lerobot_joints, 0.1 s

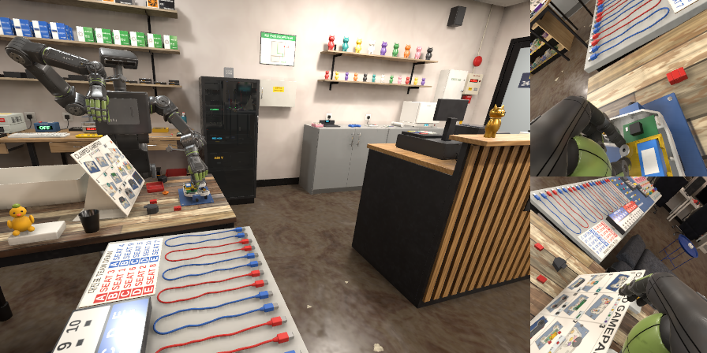R joints 142 24 -114 116 95 -69 88, 424 -45 1106, 0 0 -100, 100 0 0, 96, tips 15 -12 123, 21 106 124, 4 106 125, -13 107 122, -28 104 102. L joints 38 33 -28 85 24 -75 33, 596 310 804, -1 1 -100, -98 -22 1, 3, tips 13 -34 123, 16 -61 125, 7 -44 68, -10 -40 59, -21 -39 54. Torso joints 380. Base. Camera 1747 138 1244, -86 40 -32, 41 91 4
{"right_j1.pos": 142.1, "right_j2.pos": 24.1, "right_j3.pos": -113.8, "right_j4.pos": 115.6, "right_j5.pos": 95.4, "right_j6.pos": -68.6, "right_j7.pos": 87.6, "right_grip.pos": 100, "right_thumb_x.pos": 15.0, "right_thumb_y.pos": -12.0, "right_thumb_z.pos": 123.1, "right_index_x.pos": 21.1, "right_index_y.pos": 105.6, "right_index_z.pos": 124.2, "right_middle_x.pos": 3.9, "right_middle_y.pos": 106.3, "right_middle_z.pos": 125.3, "right_ring_x.pos": -12.5, "right_ring_y.pos": 106.7, "right_ring_z.pos": 121.6, "right_little_x.pos": -28.1, "right_little_y.pos": 104.4, "right_little_z.pos": 102.2, "left_j1.pos": 37.6, "left_j2.pos": 33.4, "left_j3.pos": -27.5, "left_j4.pos": 84.5, "left_j5.pos": 24.2, "left_j6.pos": -75.3, "left_j7.pos": 32.6, "left_grip.pos": 3, "left_thumb_x.pos": 12.7, "left_thumb_y.pos": -34.2, "left_thumb_z.pos": 123.1, "left_index_x.pos": 16.2, "left_index_y.pos": -60.9, "left_index_z.pos": 124.6, "left_middle_x.pos": 6.7, "left_middle_y.pos": -43.6, "left_middle_z.pos": 67.7, "left_ring_x.pos": -9.7, "left_ring_y.pos": -39.8, "left_ring_z.pos": 59.4, "left_little_x.pos": -21.4, "left_little_y.pos": -39.3, "left_little_z.pos": 53.5, "t1.pos": 380.3, "forward.pos": 0.0, "left.pos": 0.0, "turn_left.pos": 0.0}

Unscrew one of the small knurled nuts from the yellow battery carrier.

{"right_j1.pos": 142.1, "right_j2.pos": 24.2, "right_j3.pos": -113.8, "right_j4.pos": 115.6, "right_j5.pos": 95.4, "right_j6.pos": -68.6, "right_j7.pos": 87.5, "right_grip.pos": 100, "right_thumb_x.pos": 14.9, "right_thumb_y.pos": -12.0, "right_thumb_z.pos": 123.1, "right_index_x.pos": 21.1, "right_index_y.pos": 105.6, "right_index_z.pos": 124.2, "right_middle_x.pos": 3.9, "right_middle_y.pos": 106.3, "right_middle_z.pos": 125.3, "right_ring_x.pos": -12.6, "right_ring_y.pos": 106.7, "right_ring_z.pos": 121.6, "right_little_x.pos": -28.2, "right_little_y.pos": 104.3, "right_little_z.pos": 102.2, "left_j1.pos": 39.7, "left_j2.pos": 37.7, "left_j3.pos": -28.3, "left_j4.pos": 79.1, "left_j5.pos": 44.7, "left_j6.pos": -66.4, "left_j7.pos": 3.4, "left_grip.pos": 5, "left_thumb_x.pos": 13.7, "left_thumb_y.pos": -32.2, "left_thumb_z.pos": 124.1, "left_index_x.pos": 15.2, "left_index_y.pos": -63.9, "left_index_z.pos": 125.6, "left_middle_x.pos": 6.7, "left_middle_y.pos": -43.5, "left_middle_z.pos": 70.7, "left_ring_x.pos": -9.7, "left_ring_y.pos": -39.8, "left_ring_z.pos": 61.4, "left_little_x.pos": -20.4, "left_little_y.pos": -39.3, "left_little_z.pos": 55.6, "t1.pos": 380.3, "forward.pos": 0.0, "left.pos": 0.0, "turn_left.pos": 0.0}
